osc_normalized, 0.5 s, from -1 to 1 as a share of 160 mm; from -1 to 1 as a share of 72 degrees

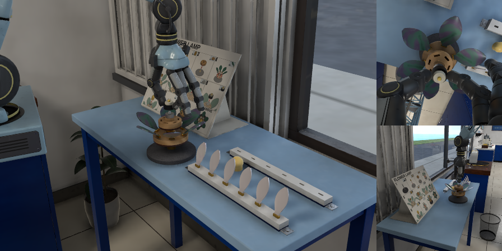R 547 -1 179, -1 0 -100, 48 -88 -1, 28, tips 0 -26 175, 30 95 176, 0 25 178, -30 95 177. Base. Camera 133 -1178 640, 34 85 -40, 92 -38 -3

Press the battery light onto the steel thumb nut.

[0.001, 0.007, -0.053, -0.007, 0.001, 0.000, 0.84, 0.000, 0.054, -0.027, 0.000, 0.000, 0.000, 0.000, -0.074, -0.038, 0.000, 0.001, -0.007, 0.000, 0.000, 0.000]
